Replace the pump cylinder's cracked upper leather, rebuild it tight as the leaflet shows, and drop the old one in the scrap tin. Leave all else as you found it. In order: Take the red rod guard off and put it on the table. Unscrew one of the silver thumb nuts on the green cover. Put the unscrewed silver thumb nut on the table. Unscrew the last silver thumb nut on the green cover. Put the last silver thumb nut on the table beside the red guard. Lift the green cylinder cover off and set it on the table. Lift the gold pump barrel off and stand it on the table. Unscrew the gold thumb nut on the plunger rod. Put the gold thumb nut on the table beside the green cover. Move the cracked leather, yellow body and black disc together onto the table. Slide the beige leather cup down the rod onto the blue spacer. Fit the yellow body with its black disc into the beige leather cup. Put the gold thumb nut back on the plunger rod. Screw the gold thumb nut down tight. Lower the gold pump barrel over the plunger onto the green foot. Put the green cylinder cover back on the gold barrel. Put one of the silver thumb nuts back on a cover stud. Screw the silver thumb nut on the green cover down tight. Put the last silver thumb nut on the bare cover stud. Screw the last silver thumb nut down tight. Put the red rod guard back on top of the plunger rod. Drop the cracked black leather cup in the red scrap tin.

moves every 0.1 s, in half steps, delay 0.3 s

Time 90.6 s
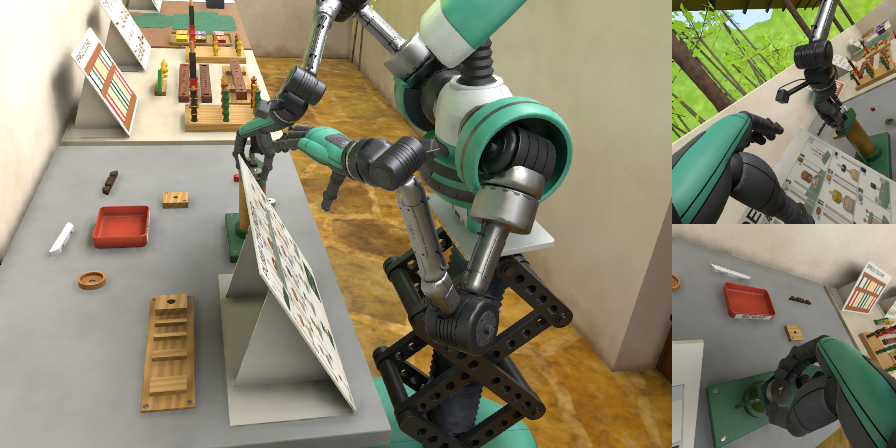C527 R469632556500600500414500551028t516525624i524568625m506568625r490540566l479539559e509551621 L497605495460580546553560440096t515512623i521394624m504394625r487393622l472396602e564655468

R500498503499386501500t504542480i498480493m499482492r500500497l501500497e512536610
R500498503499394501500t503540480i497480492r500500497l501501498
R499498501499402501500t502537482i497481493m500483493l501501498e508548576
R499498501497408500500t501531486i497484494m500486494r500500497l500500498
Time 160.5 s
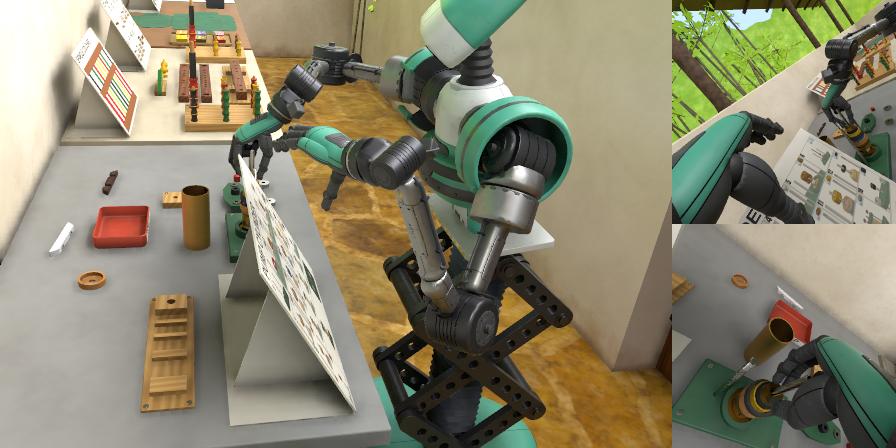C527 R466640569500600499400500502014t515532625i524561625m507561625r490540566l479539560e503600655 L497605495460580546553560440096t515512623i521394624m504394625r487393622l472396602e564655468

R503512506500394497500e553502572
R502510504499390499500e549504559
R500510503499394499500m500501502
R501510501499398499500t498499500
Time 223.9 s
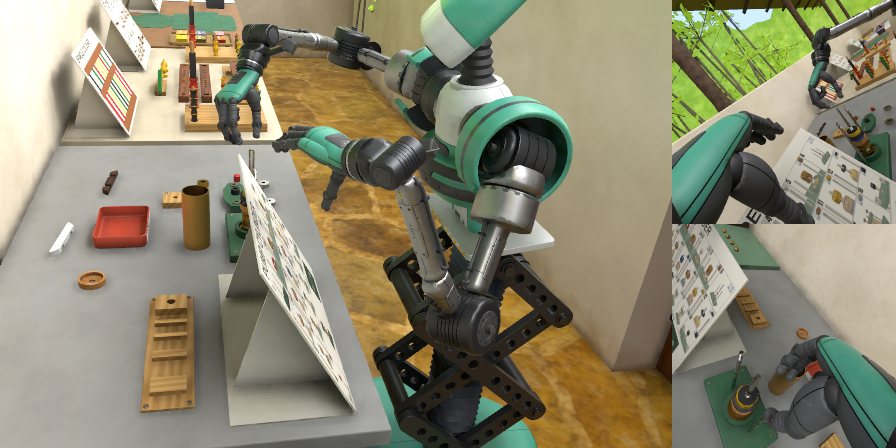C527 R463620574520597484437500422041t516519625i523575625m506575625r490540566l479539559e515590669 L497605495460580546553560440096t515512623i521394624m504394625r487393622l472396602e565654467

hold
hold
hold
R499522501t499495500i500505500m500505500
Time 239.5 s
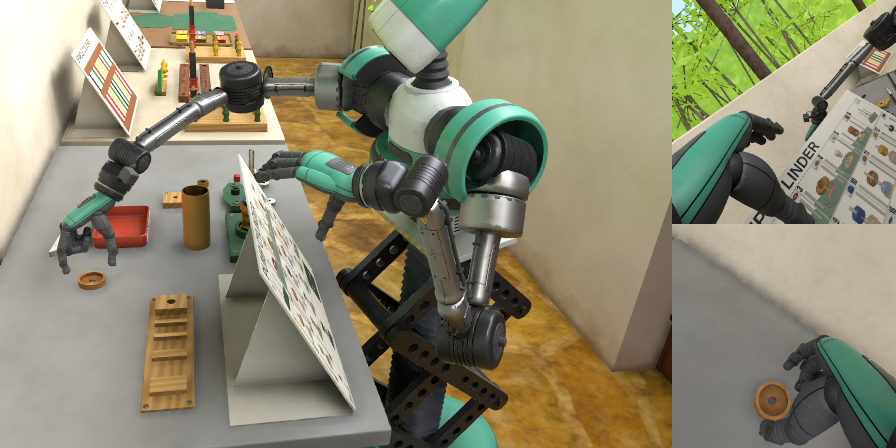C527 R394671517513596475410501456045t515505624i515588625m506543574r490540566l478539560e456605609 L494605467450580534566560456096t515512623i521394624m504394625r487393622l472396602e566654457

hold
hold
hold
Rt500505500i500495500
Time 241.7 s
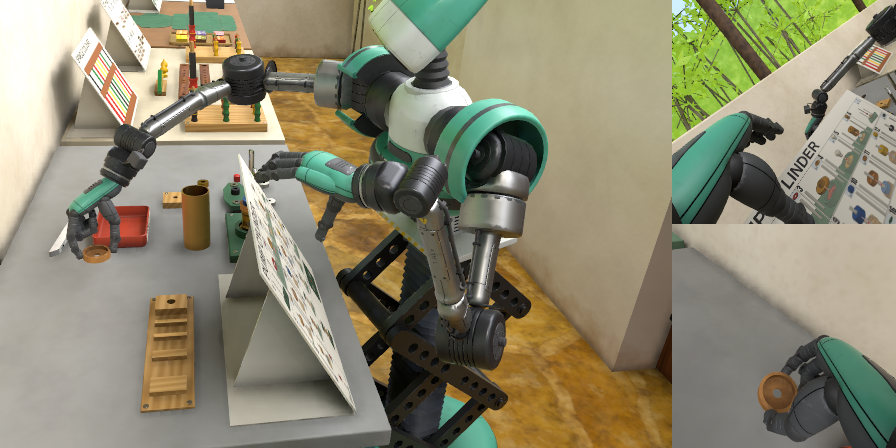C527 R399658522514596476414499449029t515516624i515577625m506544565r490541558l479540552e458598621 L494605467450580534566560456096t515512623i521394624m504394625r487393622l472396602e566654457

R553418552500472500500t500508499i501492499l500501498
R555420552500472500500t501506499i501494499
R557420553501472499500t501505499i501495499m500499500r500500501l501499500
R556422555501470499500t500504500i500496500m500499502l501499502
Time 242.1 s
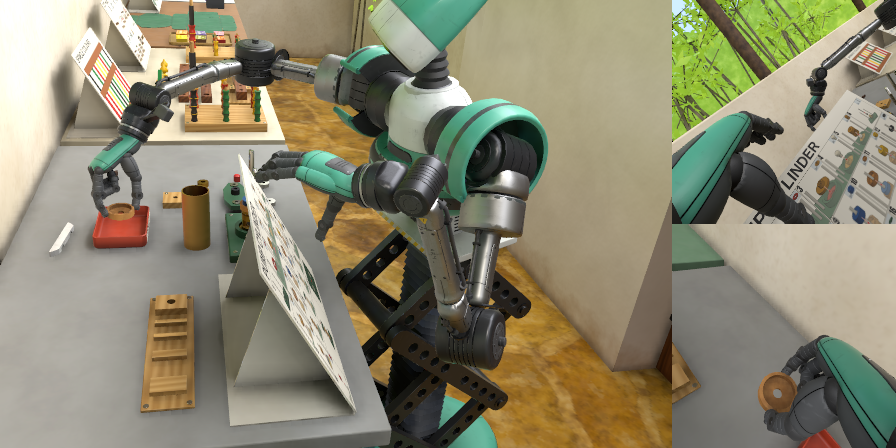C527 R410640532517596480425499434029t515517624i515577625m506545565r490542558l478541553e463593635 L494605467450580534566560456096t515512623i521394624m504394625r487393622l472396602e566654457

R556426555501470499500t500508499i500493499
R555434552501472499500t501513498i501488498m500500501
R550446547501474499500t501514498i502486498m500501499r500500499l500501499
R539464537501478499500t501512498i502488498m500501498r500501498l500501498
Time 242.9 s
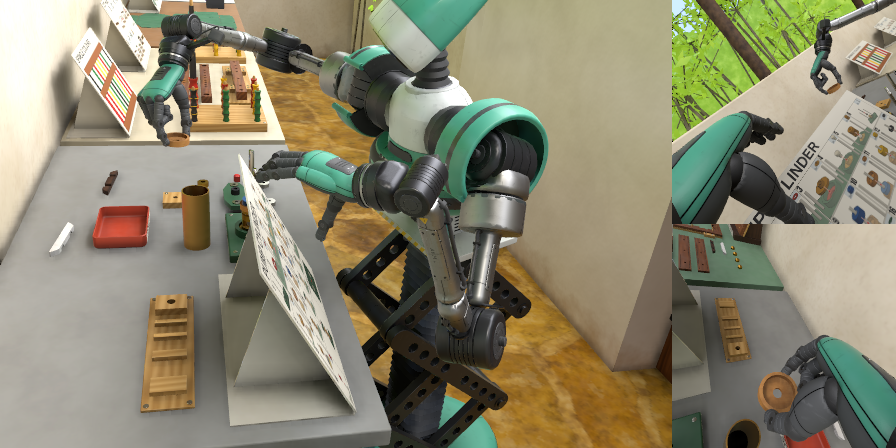C527 R431613553523597488454500411029t515517624i516576625m506545564r490543557l478542552e474591650 L494605467450580534566560456096t515512623i521394624m504394625r487393622l472396602e566654457

R500500500500500500500i501493499
Rt501506499m500500501r500500501
Ri501494500m500500502l500499501 B497500496
Rt501508499i501493499r500499501 B488500482
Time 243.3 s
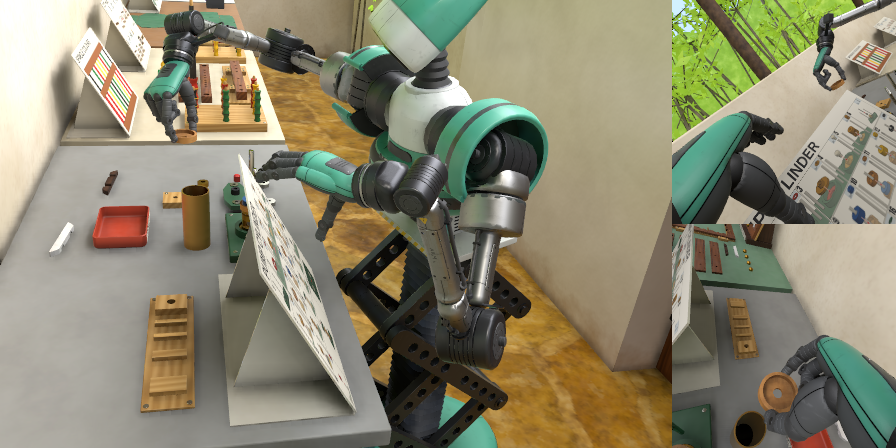C527 R433613555524596489457500410029t515517624i515577625m506545563r490543556l478542551e474591651 L494605467450580534566560456096t515512623i521394624m504394625r487393622l472396602e566654457

Rt501511499i501489499 B477501464
Rm500500499r500500499l500501499 B467502450
B461502443
Rt500509499i500491499m500500498 B460502442
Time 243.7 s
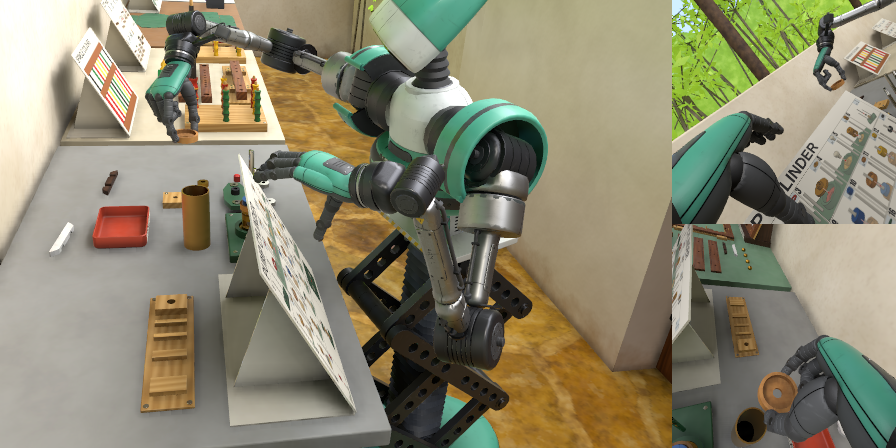C527 R435614560524596488454501411029t515517624i516577625m506545565r490542558l478541552e484591658 L492605470452580536565560454096t515512623i521394624m504394625r487393622l472396602e565654459

Rt500507499i500493499m500500499 B465502447
Rt500505499i500495499m500500501r500500501l501499501 B474502460
Rt500504500i501496500m500499503r500499502l501499502 B486501478
Rt500504500i500497500m500499504r500499503l501499503
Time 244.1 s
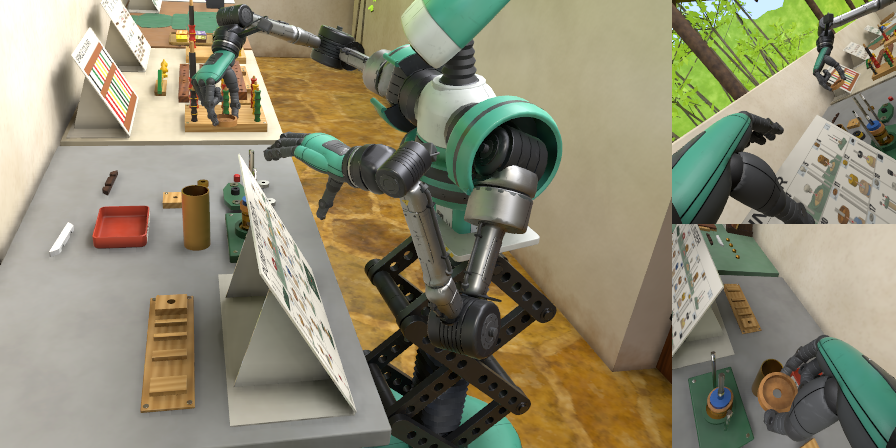C527 R454613589521596484440500420029t515517624i515576626m506545563r490542557l478542551e517591676 L496604491458580543556560443096t515512623i521394624m504394625r487393622l472396602e564654466

Rt500506499i500494499m500499504r500499503
Rt501507499i501493499m500500501r500500501
Rt500506499i501494499
hold
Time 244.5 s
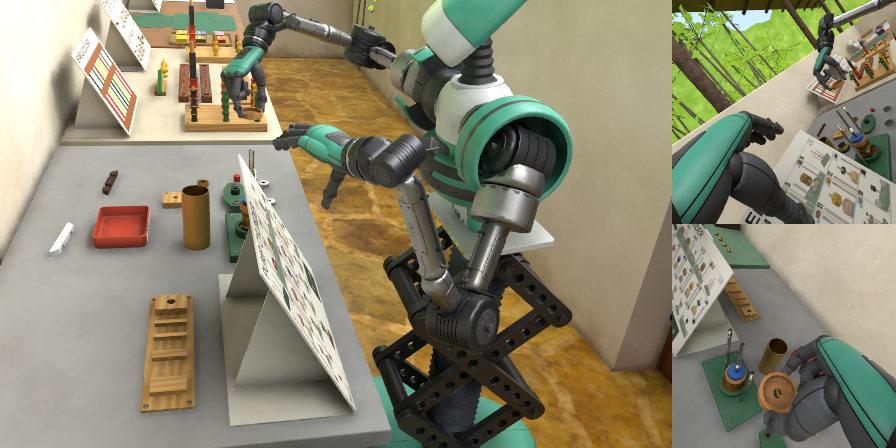C527 R461613596520596483435500424029t515516624i515577626m506544567r490542559l479541554e525591679 L496605496460580546553560440096t515512623i521394624m504394625r487393622l472396602e564654468

Rt500509499i500492499m500500499r500500499l500500499
Rt501511499i501490499m500501498r499501498l500501498
Ri501489499m500500497r499501497
Ri501490499m500501497l500501498
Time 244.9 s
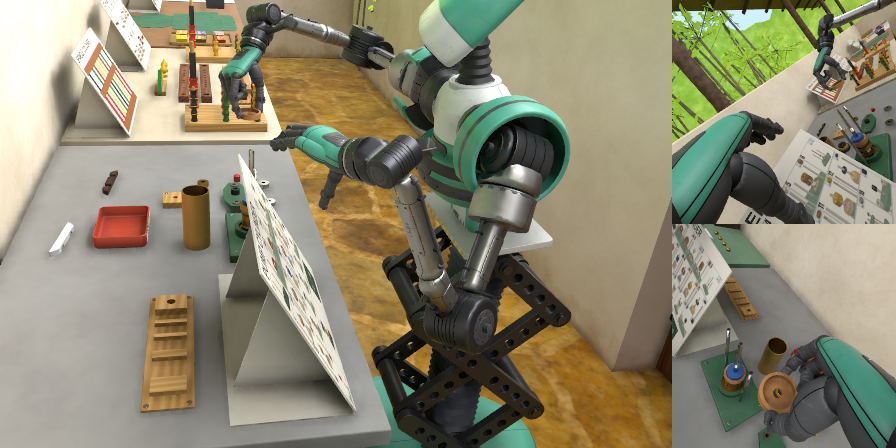C527 R461613597520596483435500424029t515516624i515577625m506544567r490542560l479541554e525591679 L497604496460580546552560440096t515512623i521394624m504394625r487393622l472396602e564654468

Rt501508499i501492499
R505496483t500506499i500494499m500501500
R508494453499500499500t500504499i500495499m500499502r500500501l501499501
R513492425t500504500i500496500m500499503r500499502l501499502
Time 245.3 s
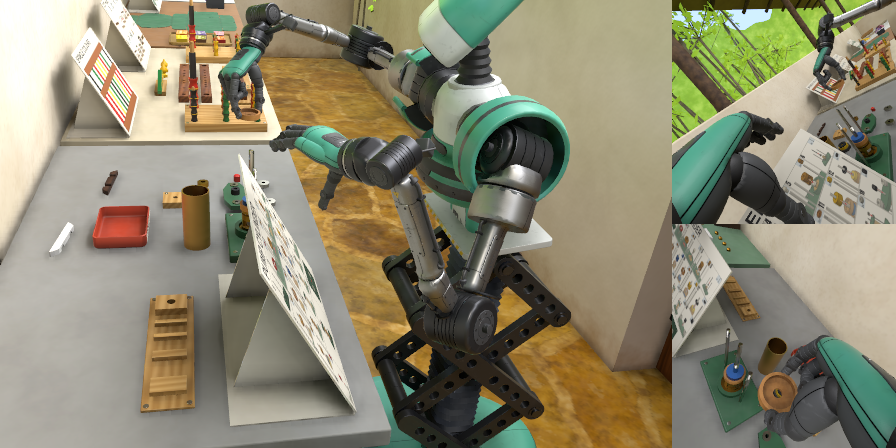C527 R460613596520596483435500424029t515517624i515577626m506545564r490542557l478542552e525591679 L496605496460580546553560440096t515512623i521394624m504394625r487393622l472396602e564654468

R518494405499500499500m500499504r500499503l501499503
R518504405499500499500t500509499i501492499m500500502
R516520419m500500499r500501499l500500499e465490467
R511530447497500500500t500506499i501494499
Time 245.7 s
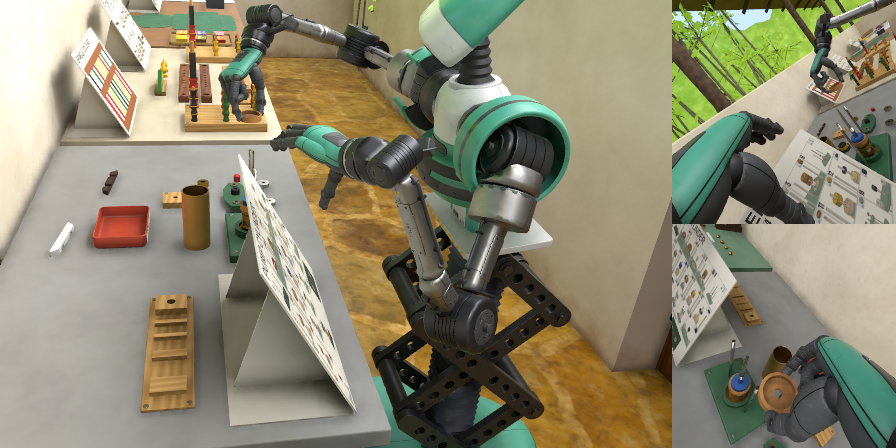C527 R463612585521596482435500424029t515516624i515577626m506544566r490542558l479541553e518590673 L496605496460580546553560440096t515512623i521394624m504394625r487393622l472396602e564654468

R505534477497500500500t501504499i501495499m500500499r500500499l500500499
R501528496i501496500m500500501r500499501l501500501
Rt501507499i501493499
Rt501512499i501489499
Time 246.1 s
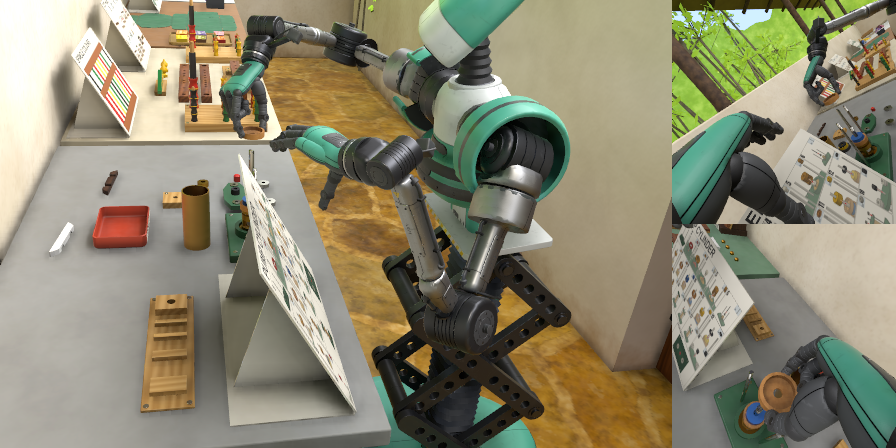C527 R466616570522596481436500424029t515517624i515577625m506544566r490542558l478541553e513589669 L496605496460580546553560440096t515512623i521394624m504394625r487393622l472396602e564654468

Rt500515498i501484497m500500498r500501498l500500499
Ri501486497l500501498
R500500500t501512498i501488498m500500497r500501498
R499504499499500501500t501509499i501492499m500501498r500501498l500501498
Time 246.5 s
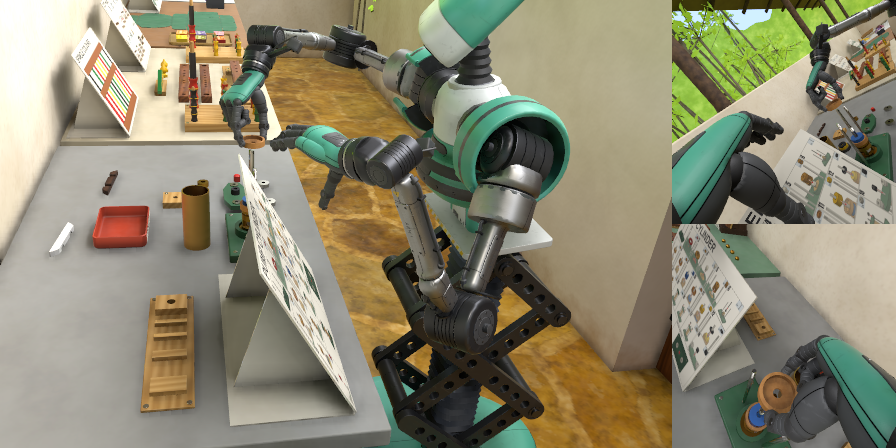C527 R466619569522596481435499424028t515517624i515576625m506544567r490541559l479541554e514590669 L496605496460580546553560440096t515512623i521394624m504394625r487393622l472396602e564654468

R500512497t501507499i501493499l500500499
R501520499t501506500i501494500m500500501r499500500l500500501
R500530500r500499501
R500542500t500508499i500492499
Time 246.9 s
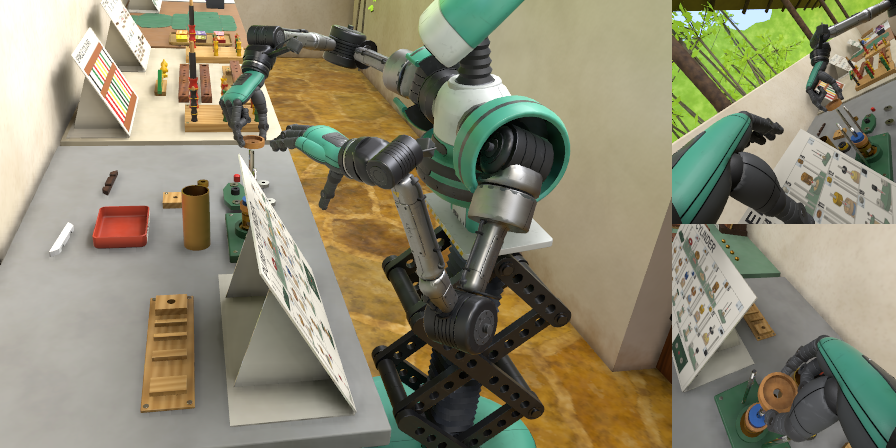C527 R465620569521596481436499424029t515517624i515576625m506545563r490543557l478542551e514590669 L496605496460580546553560440096t515512623i521394624m504394625r487393622l472396602e564654468

R500552500
R499558501t500506499i500494499
R500558500t501505500i501495500m500500501r500500501l501499501
R501552499t501504500i501496500m500500502r500500502e501510501
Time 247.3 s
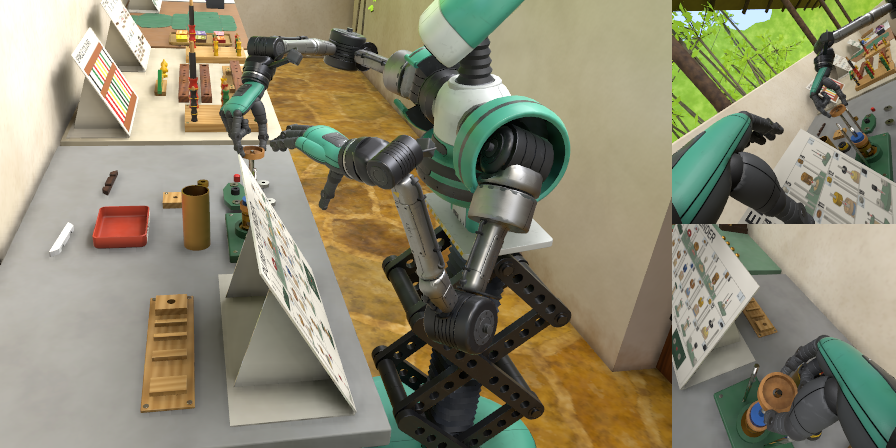C527 R465628569521596480436499424029t515517624i515577626m506544565r490542557l478542552e514593670 L496605496460580546553560440096t515512623i521394624m504394625r487393622l472396602e564654468

R500544500t501505499i501495499m500500503l501499502e501506501
R500536500
R500534500i500495499r500500501
R500530500t500509499i500492499
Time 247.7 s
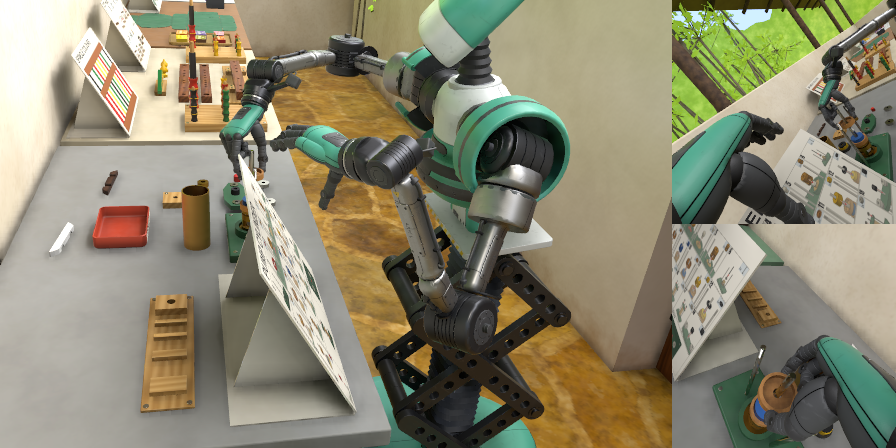C527 R465640569521596481436499423029t515516625i516577626m506544566r490542559l479541553e514596670 L496605496460580546553560440096t515512623i521394624m504394625r487393622l472396602e564654468

R500530500t501515498i501486498m500500499r500500499l500500499
R500530500t501520497i502481497m500500497r500501498l500501498
R501520499t501519497i502483497r500501497
R501508499t501515498i501486498m500500497l500501498
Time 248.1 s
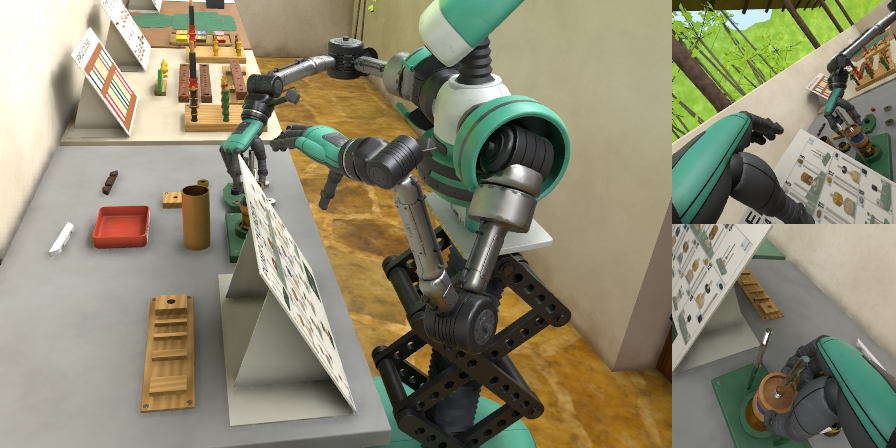C527 R465647569521596480436499423029t515516624i515576625m506544568r490542560l479540555e514598670 L496605496460580546553560440096t515512623i521394624m504394625r487393622l472396602e564654468

Rt501511499i501490499m500501498r499501498
Rt501508499i501493499
Rt500506499i500495499
Rt500503500i500497500
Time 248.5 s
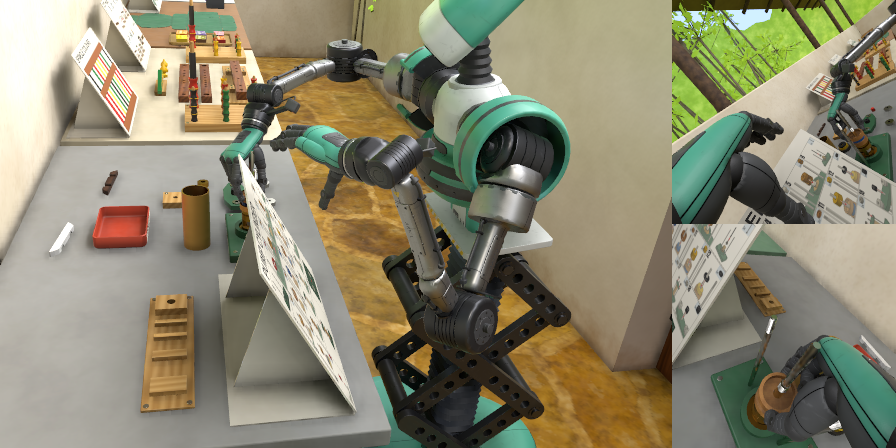C527 R465650569521596480436498423028t515517624i515576625m506544564r490543557l478542552e514599670 L496605496460580546553560440096t515512623i521394624m504394625r487393622l472396602e564654468

Rt500501500i500499500m500499500r501500500
R500500500t500499500i500501500
Rt500499500i500501500
Rt500498500i500502500
Rt500497500i500503500
Rt500492500i500508500m500499505r499500503l500500502
Rt500494500m500500506r500498506l501498505
Ri500505500m500500506r500499503l500499503
Rm500500506r500497504l501497504
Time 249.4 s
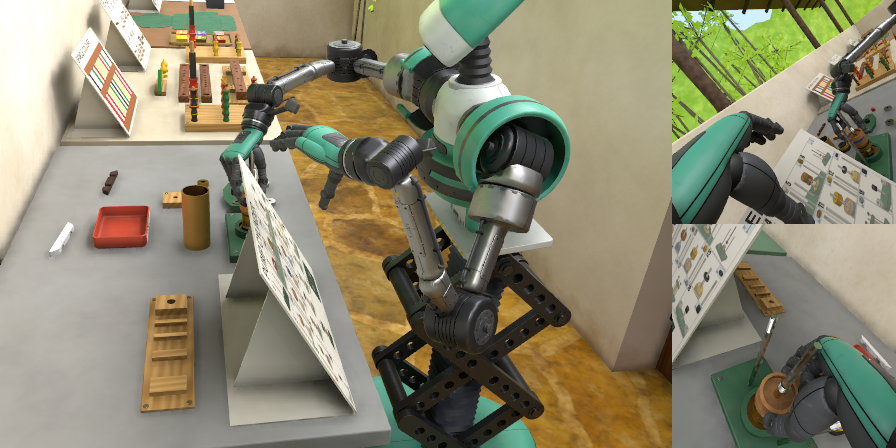C527 R465651569521596480436499423035t515513624i515580626m506544563r490543557l478542552e514599670 L496605496460580546553560440096t515512623i521394624m504394625r487393622l472396602e564654468

R500486500r500498504
R500464500m500500503l501499503
R500444500
R500430500m500500501r500501501
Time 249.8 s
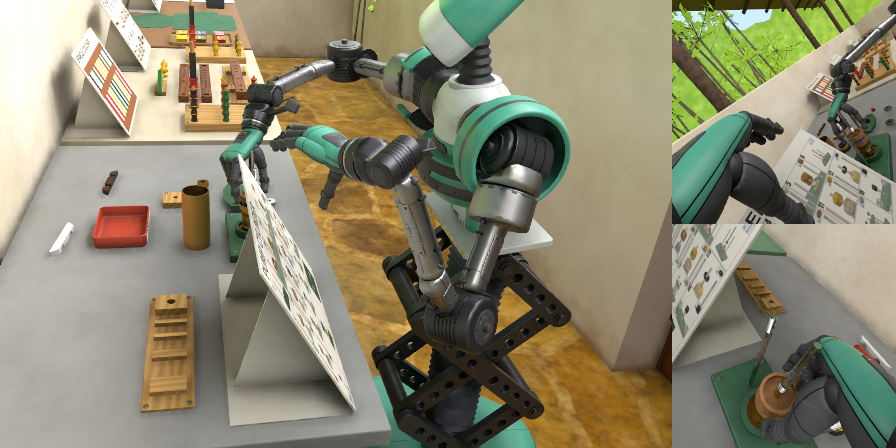C527 R465650569521596481436499423043t515507624i515586626m506544572r490540562l479539557e514599670 L496605496460580546553560440096t515512623i521394624m504394625r487393622l472396602e564654468

R501420501l500501501e501472501
R500410500r500500501
R492412503
R480422509
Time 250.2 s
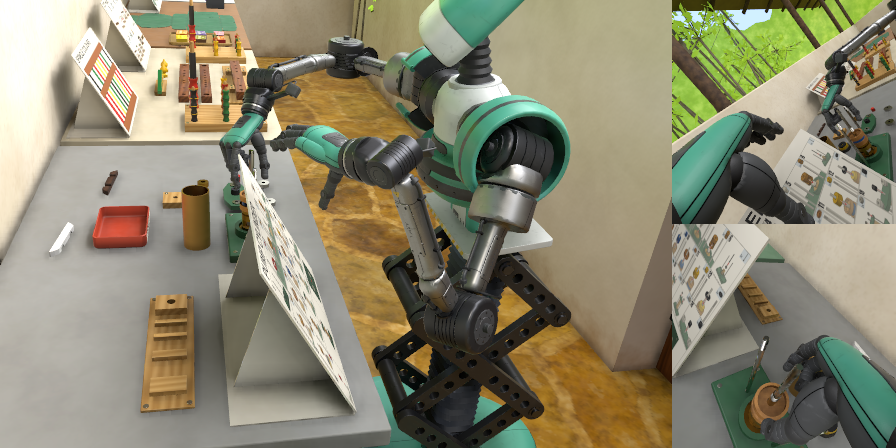C527 R465638569521596480436498424043t515507624i515586626m506544574r490540565l479539559e514595670 L496605496460580546553560440096t515512623i521394624m504394625r487393622l472396602e564654468

R457462520
R434514529
R425552534
R425568534e485518486
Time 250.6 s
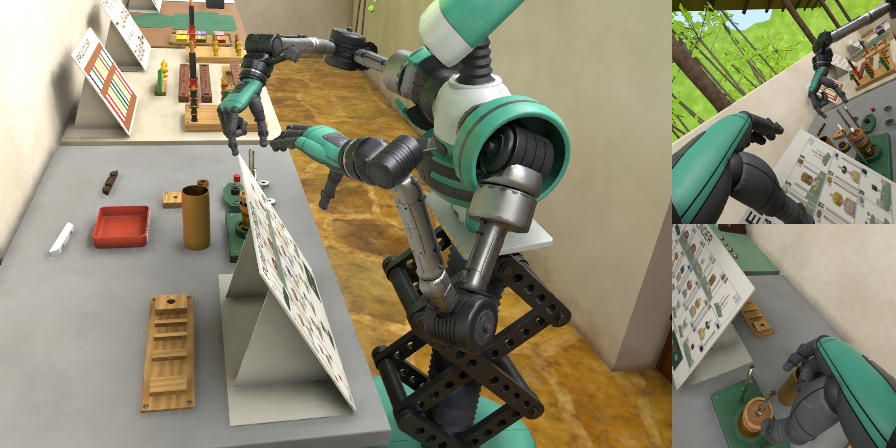C527 R462620570521596480435498424043t515507624i515586626m506544574r490540566l479539560e513591668 L496605496460580546553560440096t515512623i521394624m504394625r487393622l472396602e564654468

R430574531
R439578527501500501500
R447586524
R453590521
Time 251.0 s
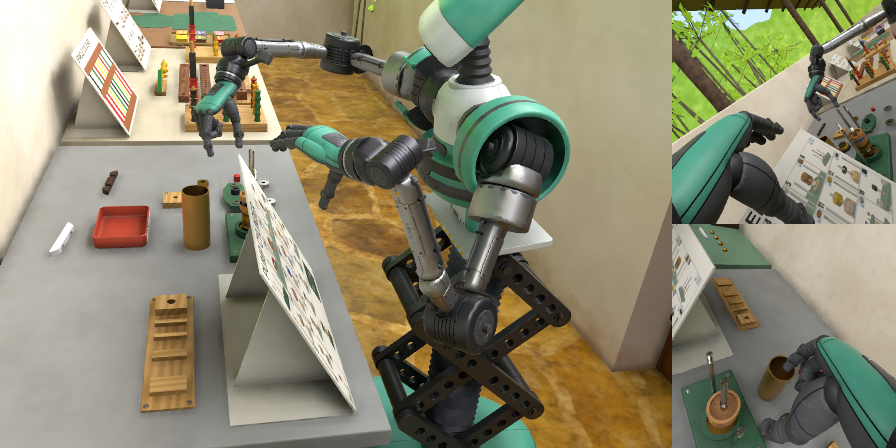C527 R446632577522596481436499423043t515507624i515586626m506544574r490540566l479539560e509595665 L496605496460580546553560440096t515512623i521394624m504394625r487393622l472396602e564654468

R462586517
R473578511501502501500e492524485
R486564506e493516488
R494548503
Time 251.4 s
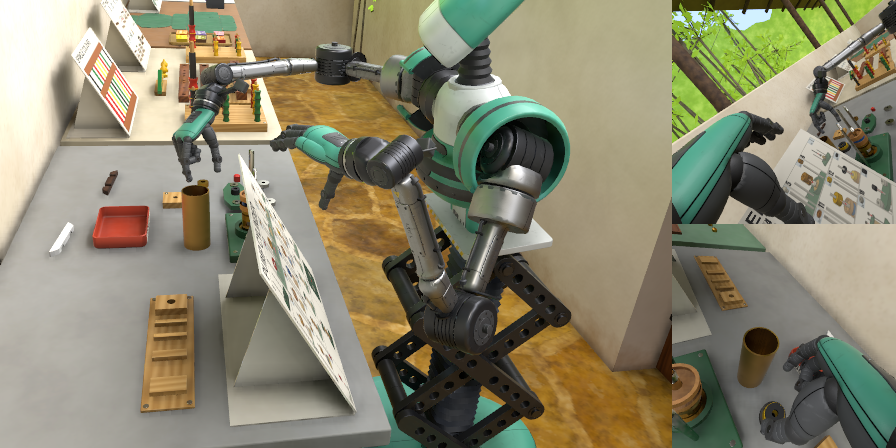C527 R435650582522596481436500423043t515507624i515586626m506544574r490540566l479539560e506603661 L496605496460580546553560440096t515512623i521394624m504394625r487393622l472396602e564654468

R499530501
R499510501
hold
hold
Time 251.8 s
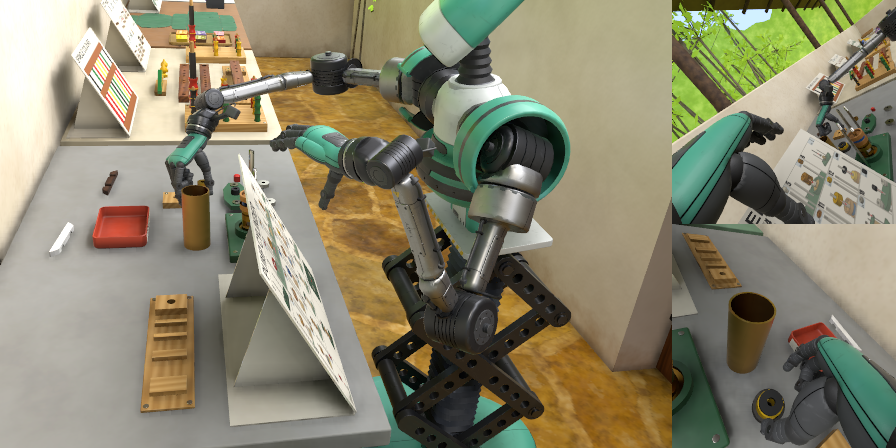C527 R432663584522596482436500423043t515507624i515586626m506544574r490540566l479539560e505606659 L496605496460580546553560440096t515512623i521394624m504394625r487393622l472396602e564654468

hold
R500500500
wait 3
R501516501
R501532501
R501538501
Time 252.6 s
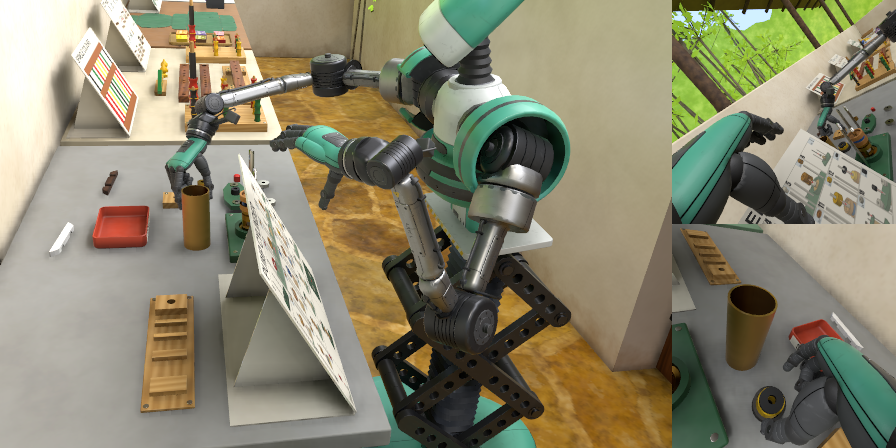C527 R432664584521596482435500424043t515507624i515586626m506544574r490540566l479539560e505606659 L496605496460580546553560440096t515512623i521394624m504394625r487393622l472396602e564654468

R500534500
R500526500
R500520500
R500510500
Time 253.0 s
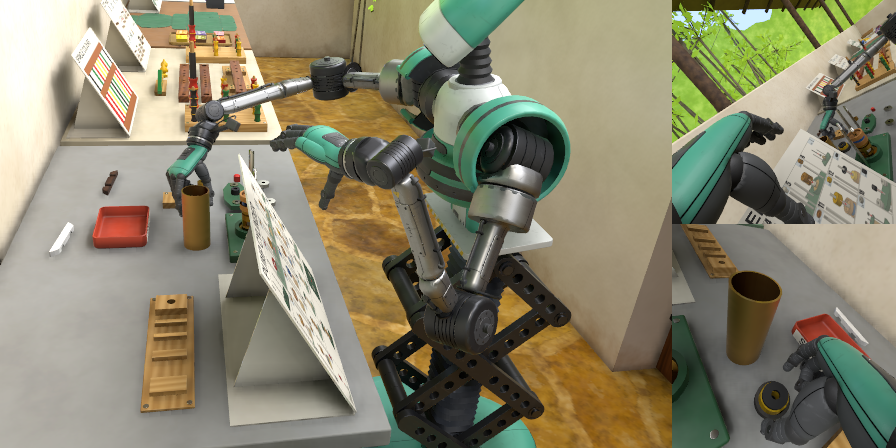C527 R432670584521596482436500424043t515507624i515586626m506544574r490540566l479539560e505609658 L496605496460580546553560440096t515512623i521394624m504394625r487393622l472396602e564654468

hold
hold
hold
Rt500505500i500495500
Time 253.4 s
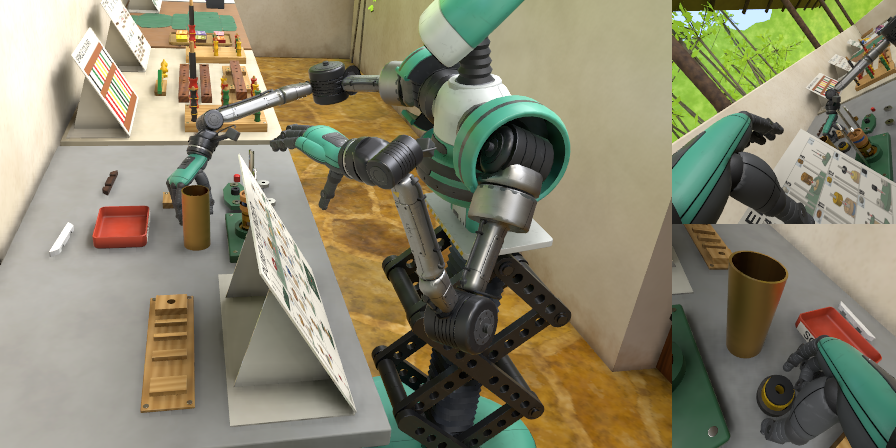C527 R432674584521596482436500424043t515507624i515586626m506544574r490540566l479539560e505611657 L496605496460580546553560440096t515512623i521394624m504394625r487393622l472396602e564654468

Rt500511500i500490500
Rt500511500i500489500
Rt500510500i500494500
Rt500502500i500495500
Rt500502500i500496500
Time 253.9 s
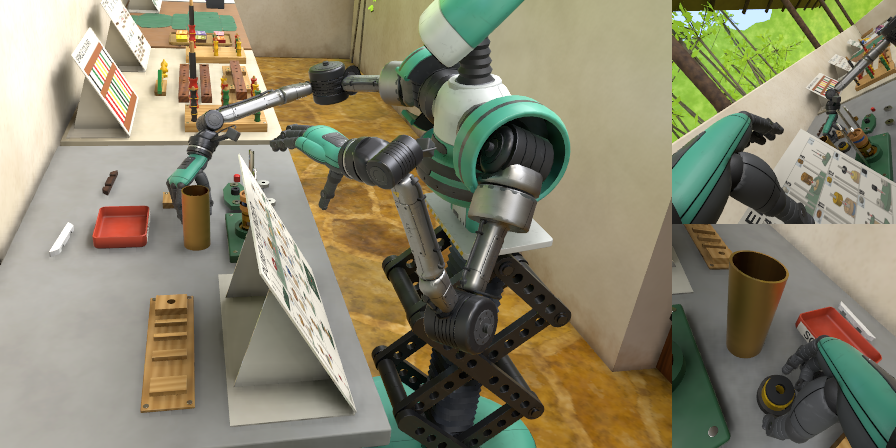C527 R432674584521596482436500424029t515516624i515577626m506544574r490540566l479539560e505611657 L496605496460580546553560440096t515512623i521394624m504394625r487393622l472396602e564654468

Rt501506499i501492499
Rt502525494i503475493m500500497r500500498l500500498
Rt503529491i504471490r500500497
Rt501519495i502480494m500500497l501500497
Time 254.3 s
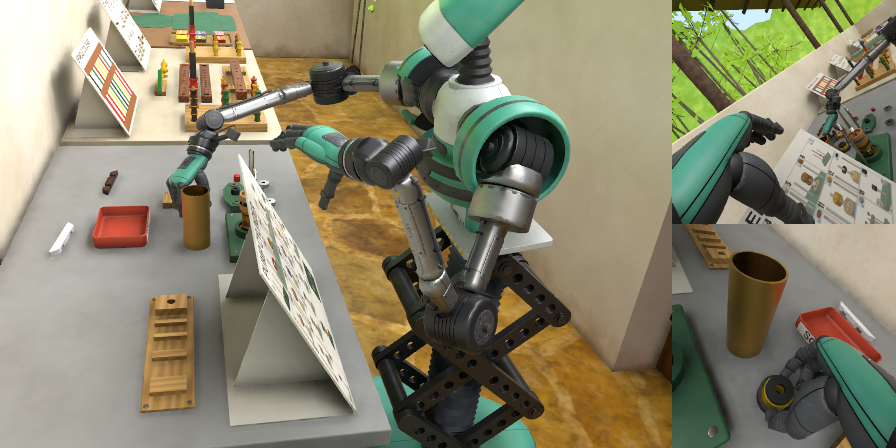C527 R432674584521596482436500424022t515521624i515572626m506544574r490540566l479539560e505611657 L496605496460580546553560440096t515512623i521394624m504394625r487393622l472396602e564654468

Rt501510498i501489497m500500497r500500497
R500498500t500501500i499497500m500500497r500500497l501501498
R500486500m500500497r500500497l500500498
R500466500m500500497l500500498
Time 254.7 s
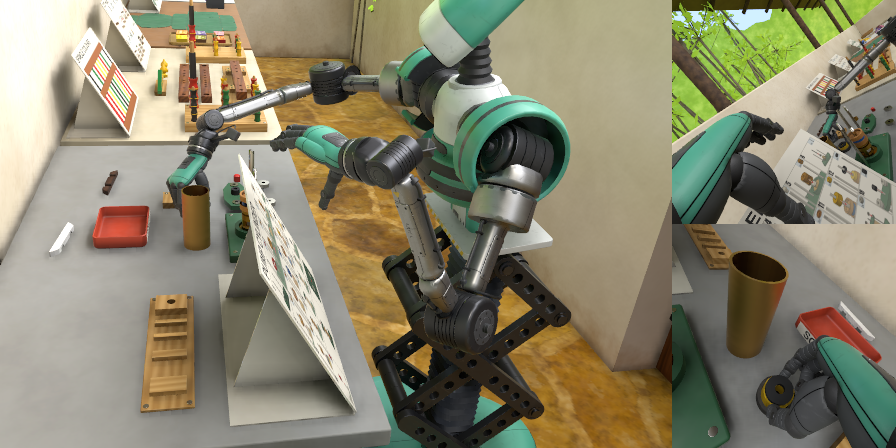C527 R432674584521596482436500424019t515523624i515570625m506544570r491540563l479539557e505611657 L496605496460580546553560440096t515512623i521394624m504394625r487393622l472396602e564654468

R508442497t500502499i500498499m500500499r499501499l499501499
R522418491t500501500m500500501e508462521
R536406485i500499500m500500502r500501501l500500501e512454525
R545402482m500500503r500500502l501499502
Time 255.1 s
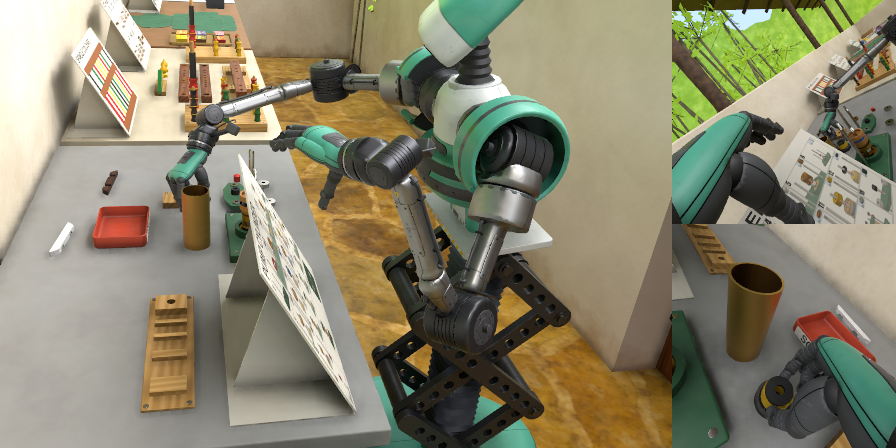C527 R433667584521596482435500424021t515521624i515571626m506544567r490540560l479540554e505608659 L496605496461580546553560440096t515512623i521394624m504394625r487393622l472396602e564654468

R549402480t501504499i501497499m500500502
R550402479t500503499i501496499m500500501
R552404477t500504500r500501500
R553406476t500505500i500495500e509462508
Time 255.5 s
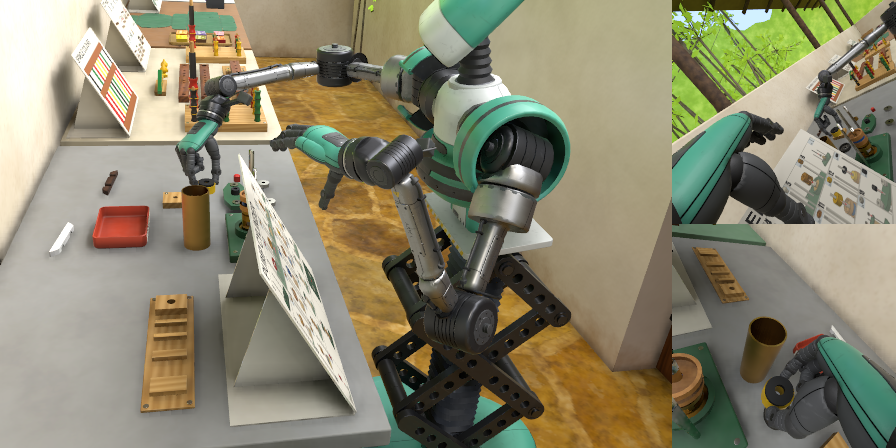C527 R441646580521596482435499424021t515521624i515571625m506543570r490540562l479540556e509599665 L496605496460580546553560440096t515512623i521394624m504394625r487393622l472396602e564654468

R556408476t501510499i501491499m500500499r500501499l500500499
R560410474i501490498m500500497r500500497l500500498
R560426474t501507499i501492499r500500497
R556450476t500505499i500494499m500500498r500501498l500501498
